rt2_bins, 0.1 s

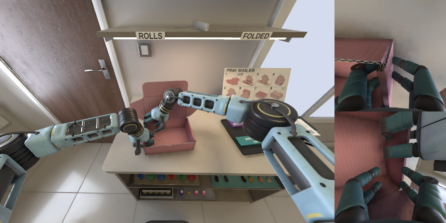R 526 85 77, -2 51 -86, -13 85 51, 43, tips 19 -28 131, 19 31 131, -19 29 131, -19 -28 131. L 457 110 31, 22 -11 -97, -9 99 -13, 3, tips 18 9 125, 19 -10 127, -19 -10 127, -19 9 126. Base. Head 0 41. Camera 135 -1 526, 75 0 -66, 0 -100 0

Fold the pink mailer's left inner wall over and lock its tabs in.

0 128 128 128 128 128 128 166 128 128 128 128 127 128 128 128 128 128 128 128 128 128 128 128 128 128 255 128 128 128 128 128 128 128 128 128 128 128 128 128 128 128 128 128
